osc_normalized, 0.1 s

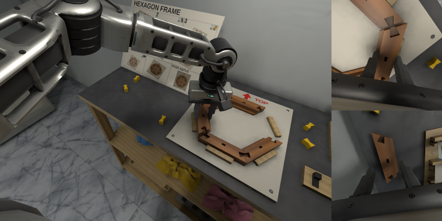R 385 -667 70, 0 0 -100, 32 95 0, 52. L 463 -18 57, 0 0 -100, -18 98 0, 33. Base. Camera 116 19 443, 65 16 -75, 25 -97 0

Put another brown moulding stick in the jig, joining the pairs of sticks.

[0.000, 0.000, 0.000, 0.000, 0.000, 0.000, 0.05, -0.001, -0.002, -0.013, 0.000, 0.000, 0.000, 0.58, 0.000, 0.000, 0.000]
